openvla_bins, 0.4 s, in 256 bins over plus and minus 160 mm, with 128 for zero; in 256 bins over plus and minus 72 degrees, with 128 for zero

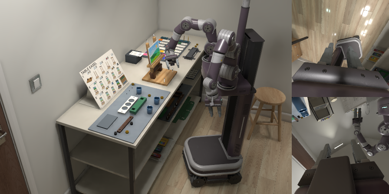R 202 -226 2308, 7 62 -78, 98 -18 -6, 61. L 431 107 1930, 26 84 48, -89 1 46, 40. Base. Camera 2112, 0 -83 -56

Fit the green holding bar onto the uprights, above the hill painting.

79 174 103 150 135 133 166 128 128 128 128 128 128 109 128 128 128
